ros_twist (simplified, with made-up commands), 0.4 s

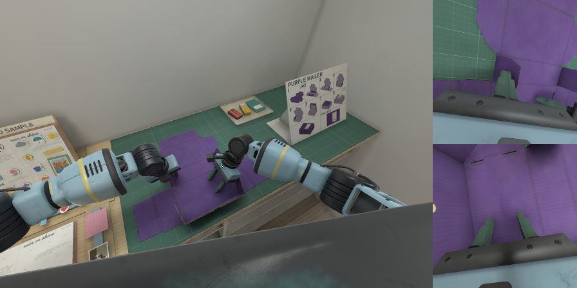R 442 -57 18, -16 48 -86, 94 33 1, 50. L 492 108 52, 34 -12 -93, 25 -95 21, 0. Base. Camera 105 -13 630, 66 -10 -74, -16 -99 0

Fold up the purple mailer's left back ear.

right_twist: {linear: {x: 0.000, y: 0.000, z: 0.000}, angular: {x: 0.00, y: 0.00, z: 0.00}}
right_gripper: {position: 0.050}
left_twist: {linear: {x: 0.016, y: -0.040, z: -0.061}, angular: {x: -0.24, y: -0.07, z: -0.08}}
left_gripper: {position: 0.000}
cmd_vel: {linear: {x: 0.000, y: 0.000}, angular: {z: 0.000}}
